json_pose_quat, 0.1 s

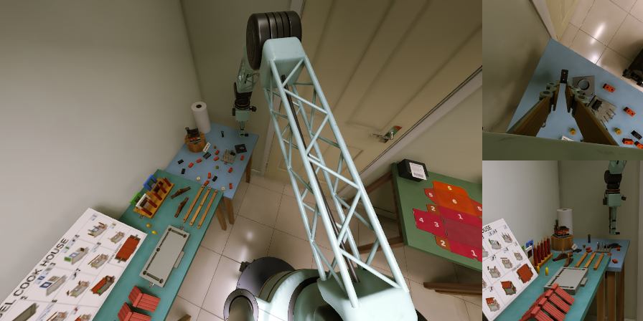R 828 523 85, 2 1 -100, -93 -36 -2, 16. Camera 47 235 944, 53 20 -82, 35 -94 0
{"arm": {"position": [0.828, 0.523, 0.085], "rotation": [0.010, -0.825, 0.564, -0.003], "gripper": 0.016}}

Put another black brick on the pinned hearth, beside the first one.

{"arm": {"position": [0.773, 0.554, 0.096], "rotation": [-0.001, -0.784, 0.621, 0.001], "gripper": 0.009}}
